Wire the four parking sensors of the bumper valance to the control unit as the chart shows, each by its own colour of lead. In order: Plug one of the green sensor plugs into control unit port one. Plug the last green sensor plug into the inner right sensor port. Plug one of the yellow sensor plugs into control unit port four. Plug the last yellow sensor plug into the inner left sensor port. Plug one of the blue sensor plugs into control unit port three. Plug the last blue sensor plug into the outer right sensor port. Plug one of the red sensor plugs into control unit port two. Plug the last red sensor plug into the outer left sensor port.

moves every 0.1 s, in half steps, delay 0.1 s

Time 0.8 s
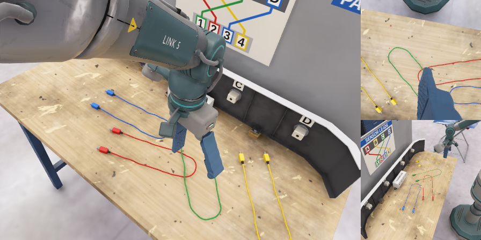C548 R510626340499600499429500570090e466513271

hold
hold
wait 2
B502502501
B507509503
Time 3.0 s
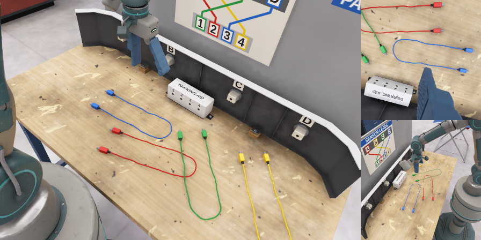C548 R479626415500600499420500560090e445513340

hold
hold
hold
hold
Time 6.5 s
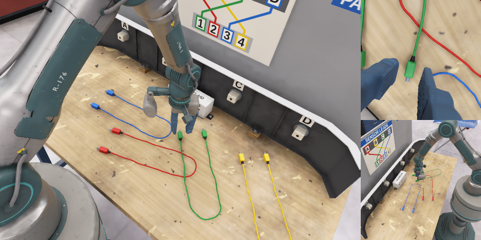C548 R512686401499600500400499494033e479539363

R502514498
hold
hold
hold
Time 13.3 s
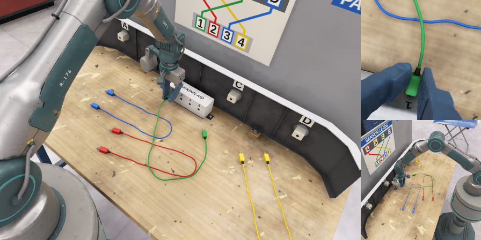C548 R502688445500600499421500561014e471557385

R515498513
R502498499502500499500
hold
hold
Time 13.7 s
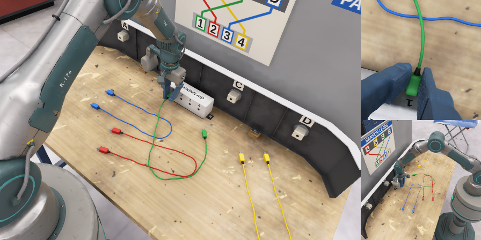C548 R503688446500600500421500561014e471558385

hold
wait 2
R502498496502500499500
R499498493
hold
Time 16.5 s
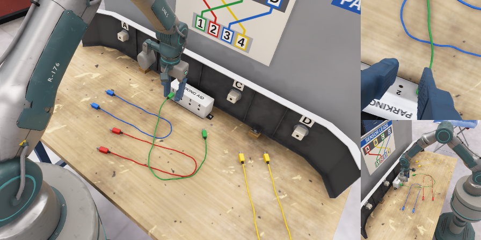C548 R505671431500600501412500547033e468542373

R582500407498454501500
R588524415497454499500
R587546425498454499500
R583558435498454498500
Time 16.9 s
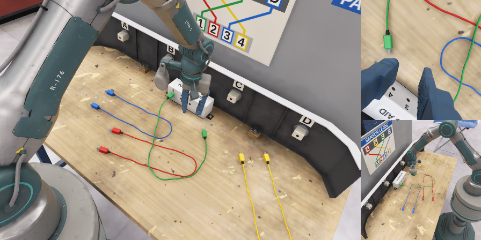C548 R522673413499600501401499515033e477538363

R565562449498462498500
R541556467498474498500
R521538483500486498500
R509518493500494498500
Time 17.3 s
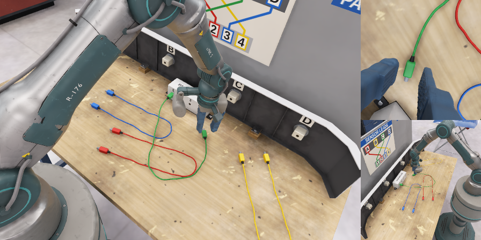C548 R534686404499600500401499490033e489547362

R500504496
hold
hold
R498498500
hold
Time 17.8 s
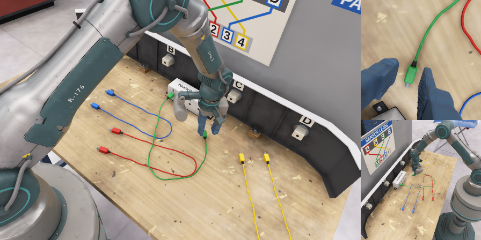C548 R535687403500600500401500488033e491548362

hold
R496498500
hold
R498498500
hold
R498498500
R498500500
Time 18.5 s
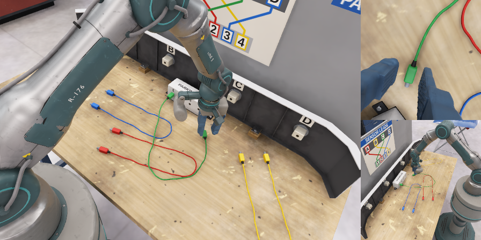C548 R535688403500600500401500489033e491548362

R500506500500502500500
R500514502
R500526502500504500500
R500530500
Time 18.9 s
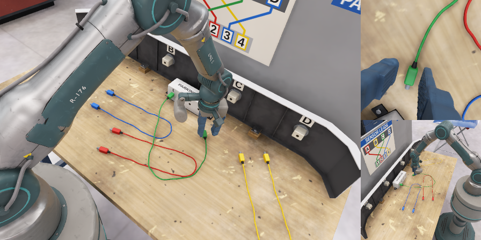C548 R535690404500600500401500490033e491550363

R500522500500502498500
R498512500
R500504500
R504502498
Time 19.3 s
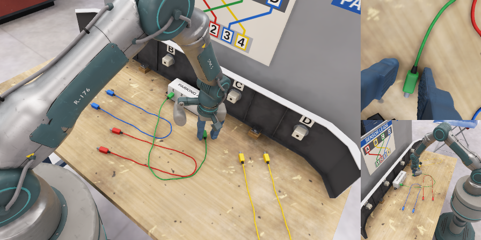C548 R535695404500600500400500491033e493553365

R504502498
R500502500
R498500500
hold
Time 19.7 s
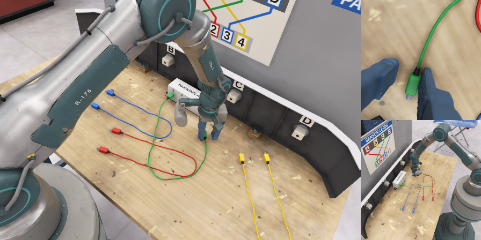C548 R536696404500600500400500491033e494555365

R498498498500500500467
hold
hold
R498498500
hold
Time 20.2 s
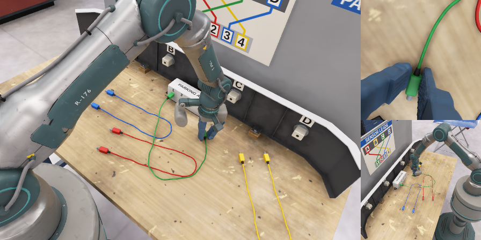C548 R536696404500600500400500491015e494555365

hold
R498490500
R500480500500504500500
R502456502500516500500
R508436507500532500500
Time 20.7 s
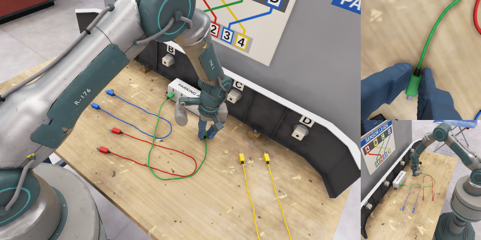C548 R536694404500600500400500492014e493554364

R514426514500550500500
R521428521500564500500
R526434526500570500500
R532438531502568501500
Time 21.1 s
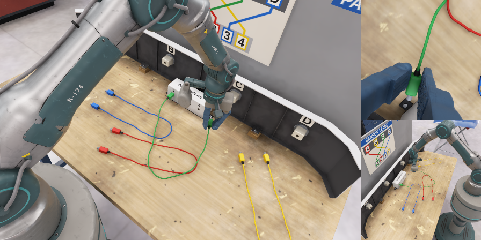C548 R540680407500600500404500527014e490547362

R536452539503548501500
R540464544500528500500
R532482539
R520492527
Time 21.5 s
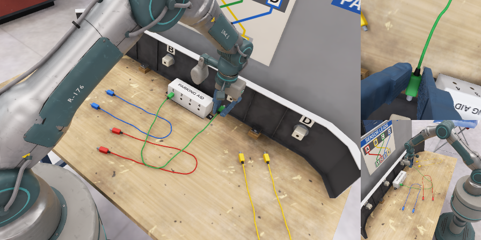C548 R548670415499600500420500560014e491549363

R510498513502500499500
R504496505
hold
hold
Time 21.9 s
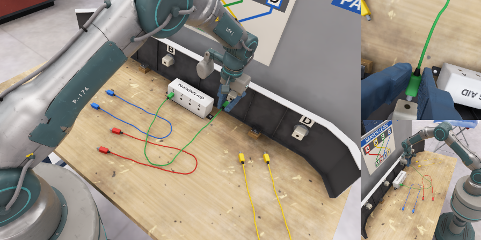C548 R551669419500600500421500561014e492552364

R498498501
hold
hold
hold
R499496498
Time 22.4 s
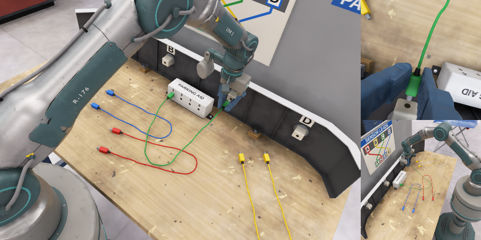C548 R551669419500600500421500561014e492552364

R500496500
R500496503
R501498504
R501498504
R502498506
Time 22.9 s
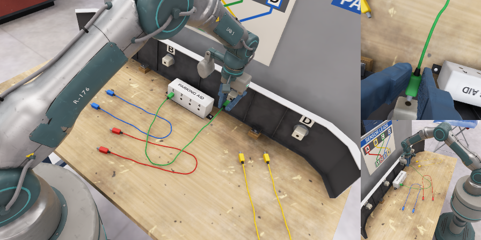C548 R552669420500600500421500561014e492553365

R503496508
R503496508
R503496508
R506498508
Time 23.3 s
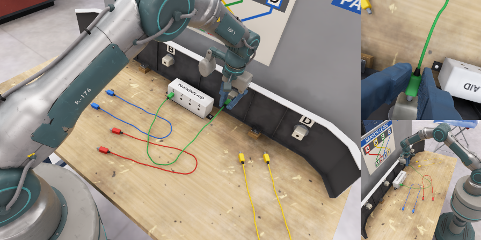C548 R553669422500600500421500561014e493555365

R507498509
R509498511
R509498511
R511498514
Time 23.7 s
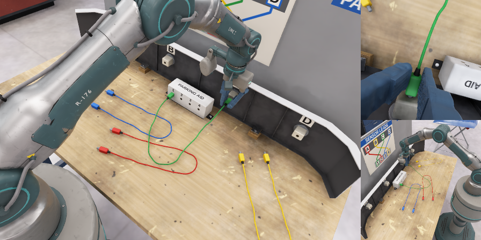C548 R554669423499600499421500561014e494557366

R512498516
R511498514
R499498498502500499500
hold
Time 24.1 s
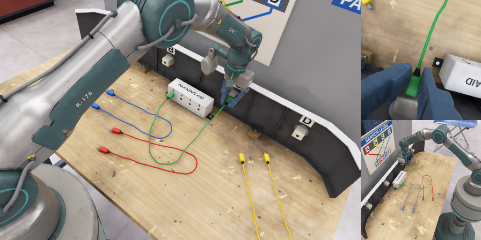C548 R554669424499600500421500561014e494558367

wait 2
R500498500
hold
R499498498
R498498497
R496498495
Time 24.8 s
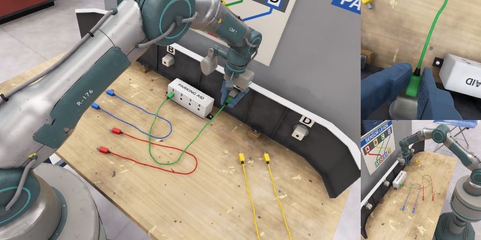C548 R554669424499600500421500561014e494557367

hold
hold
R496498495500500500510
R496498495500500500507
hold
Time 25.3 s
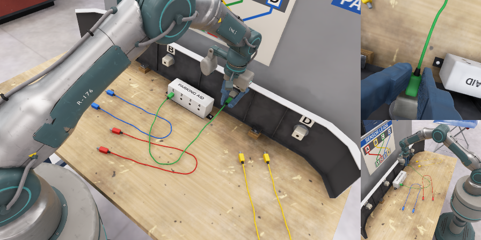C548 R554669424500600500421500561014e494556366

hold
R496494495
R494488495
R489474489500500500511
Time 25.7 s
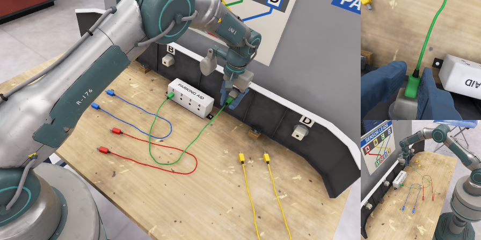C548 R554669423500600500421500561022e494556366

R481450469500498500500
R476438440499490498500
R478450406499474498500
R488478385498462501500
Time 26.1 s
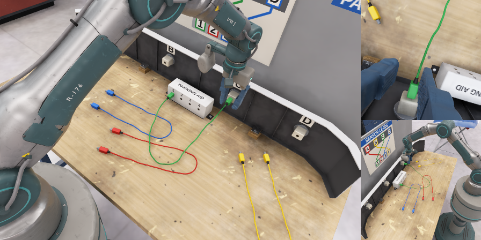C548 R550659414501600500417500556033e490546361

R507506377498458501500
R528532387498458501500
R548558409498458501500
R559578431498458501500
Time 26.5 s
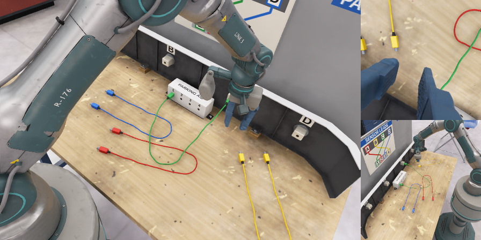C548 R554663390500600500404500528033e490538348

R557592448498458499500
R544590462498462498500
R526576477500472498500
R514552490500484498500
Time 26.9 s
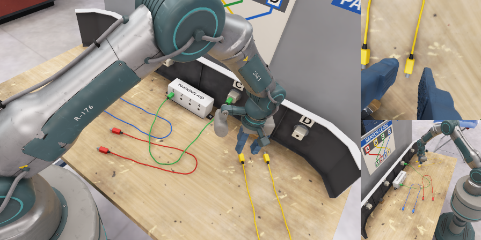C548 R565682380499600500400499499033e503550346

R504526496
R500508498
R498502498500500498500
hold
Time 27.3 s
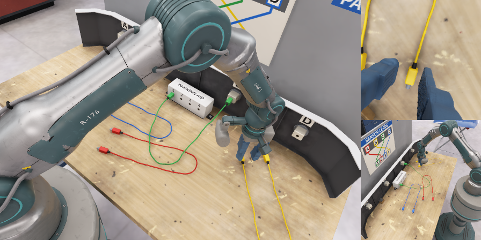C548 R566687379500600500400500495033e506555347

hold
hold
R498504504
R498512506
R498522506
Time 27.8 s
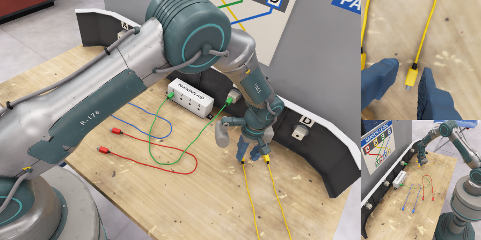C548 R566689379500600500400500495033e507555347

R498526504
R498522502
R498512500
R500506500
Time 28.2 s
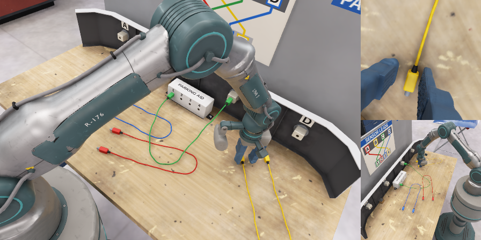C548 R567694380500600500400500495033e508559348

R502504500
R502502500
R500500500
hold
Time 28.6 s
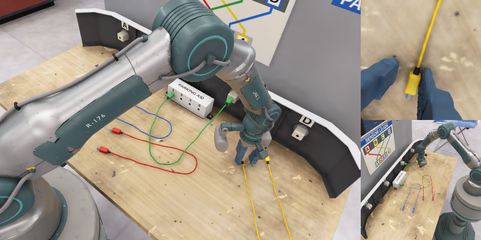C548 R567695380500600500400500495033e509561349

R498498500
R498498500500500500467
hold
hold
hold
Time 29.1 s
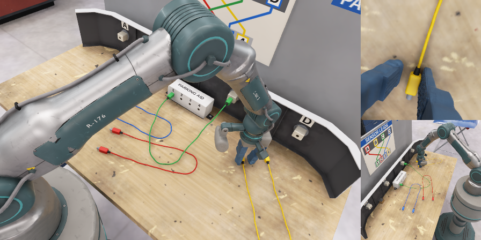C548 R567696380500600500400500495017e509561349

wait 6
R496496498
hold
hold
R498496500
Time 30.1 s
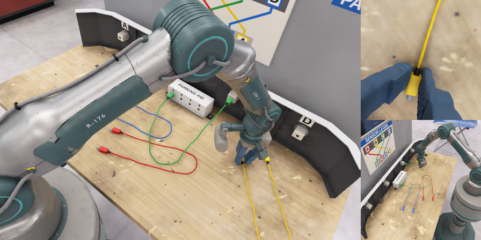C548 R567695380500600500400500495015e509561349

hold
R498494500
R496486500
R492474502500502500500
R482442507500508500500
R466410511500516500500
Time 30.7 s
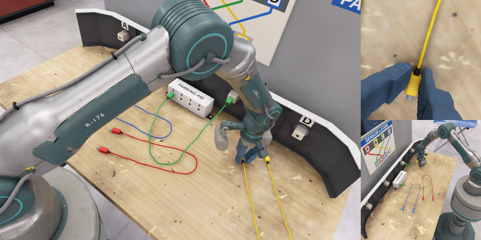C548 R567693380500600500400500495015e508559348

R434402508500524500500
R406416505500528500500
R384438507500530502500
R377456512500532502500
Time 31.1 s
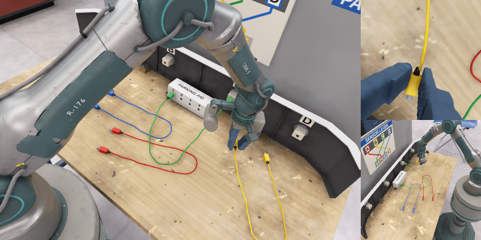C548 R554675382501600500401501511015e496542347

R383470541500532502500
R398476574500532502500
R429486603501532502500
R456498621501530502500
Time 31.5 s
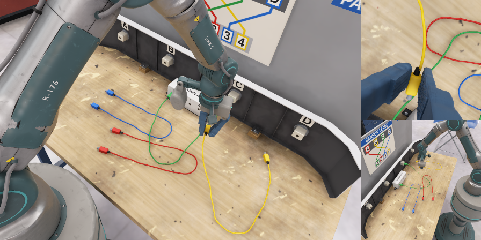C548 R531668390501600500406501535015e481531350

R473520626502530504500
R480542616503530501500
R491572579503524501500
R498588544503516501500
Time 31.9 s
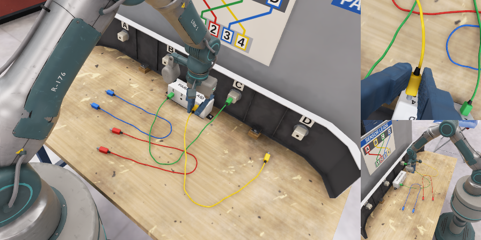C548 R523673418500600499418501557015e480544367

R504574519
R506546511503504498500
R505520506
R504506505502500499500
